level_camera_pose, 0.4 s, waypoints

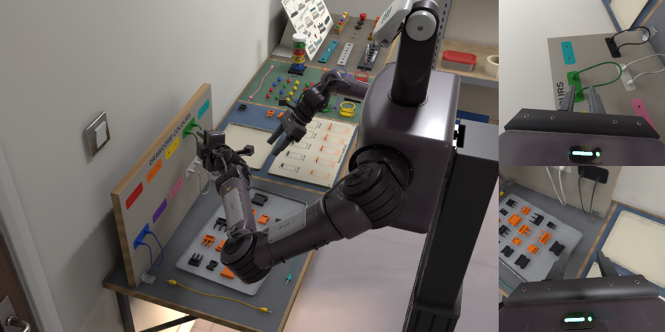R 77 1141 1527, -62 77 -14, -20 1 98, 56. L -143 997 1371, -44 23 87, -6 96 -28, 24. Base. Camera 1276, 0 63 78, 100 0 0
R519785632438577486480501598056 L464749593456523587494596472024 B500500500

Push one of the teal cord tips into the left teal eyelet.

R524793629433570474465501594056 L484759589477535591523592470028
